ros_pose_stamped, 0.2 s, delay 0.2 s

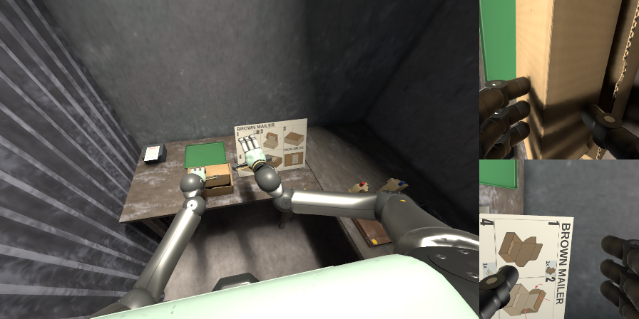R 619 -132 297, 95 9 -30, 28 15 95, 73, tips 0 -46 145, 23 45 147, 0 44 147, -23 45 146. L 603 102 133, 62 0 -78, -78 -1 -62, 45, tips 0 29 145, 23 -33 147, 0 -33 147, -23 -34 146. Base. Camera 130 -14 795, 65 -11 -75, -17 -99 0
right_pose: {position: {x: 0.6189, y: -0.1321, z: 0.2970}, orientation: {x: 0.503, y: 0.629, z: 0.414, w: 0.424}}
right_gripper: {position: 0.0729}
right_thumb: {thumb_x: 0.0000, thumb_y: -0.0462, thumb_z: 0.1448}
right_index: {index_x: 0.0230, index_y: 0.0449, index_z: 0.1466}
right_middle: {middle_x: 0.0000, middle_y: 0.0444, middle_z: 0.1467}
right_ring: {ring_x: -0.0230, ring_y: 0.0449, ring_z: 0.1463}
left_pose: {position: {x: 0.6033, y: 0.1016, z: 0.1332}, orientation: {x: -0.670, y: 0.665, z: -0.233, w: 0.232}}
left_gripper: {position: 0.0449}
left_thumb: {thumb_x: 0.0000, thumb_y: 0.0294, thumb_z: 0.1445}
left_index: {index_x: 0.0230, index_y: -0.0330, index_z: 0.1467}
left_middle: {middle_x: 0.0000, middle_y: -0.0331, middle_z: 0.1466}
left_ring: {ring_x: -0.0230, ring_y: -0.0335, ring_z: 0.1464}
base: {forward: 0.0000, left: 0.0000, turn_left: 0.000}

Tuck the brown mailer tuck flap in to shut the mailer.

right_pose: {position: {x: 0.6196, y: -0.1322, z: 0.2964}, orientation: {x: 0.503, y: 0.629, z: 0.414, w: 0.424}}
right_gripper: {position: 0.0733}
right_thumb: {thumb_x: 0.0000, thumb_y: -0.0463, thumb_z: 0.1447}
right_index: {index_x: 0.0230, index_y: 0.0452, index_z: 0.1466}
right_middle: {middle_x: 0.0000, middle_y: 0.0448, middle_z: 0.1467}
right_ring: {ring_x: -0.0230, ring_y: 0.0452, ring_z: 0.1463}
left_pose: {position: {x: 0.5920, y: 0.1019, z: 0.1215}, orientation: {x: -0.693, y: 0.689, z: -0.151, w: 0.152}}
left_gripper: {position: 0.0495}
left_thumb: {thumb_x: 0.0000, thumb_y: 0.0321, thumb_z: 0.1446}
left_index: {index_x: 0.0230, index_y: -0.0357, index_z: 0.1467}
left_middle: {middle_x: 0.0000, middle_y: -0.0351, middle_z: 0.1466}
left_ring: {ring_x: -0.0230, ring_y: -0.0355, ring_z: 0.1464}
base: {forward: -0.0001, left: 0.0000, turn_left: 0.000}
